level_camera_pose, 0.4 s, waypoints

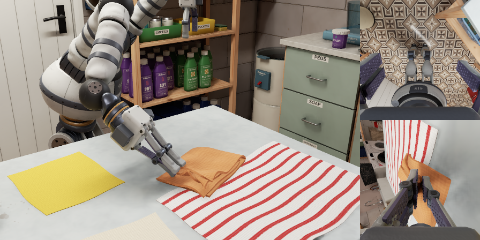R -19 414 759, 73 57 -37, -51 82 26, 7. L 26 255 1391, 0 100 0, -16 0 -99, 120. Camera 451, 0 38 93, 100 1 0
R495604440573557463449582526007 L507564598500600500484500401120

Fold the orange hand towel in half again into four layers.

R494602440567566466441575530006
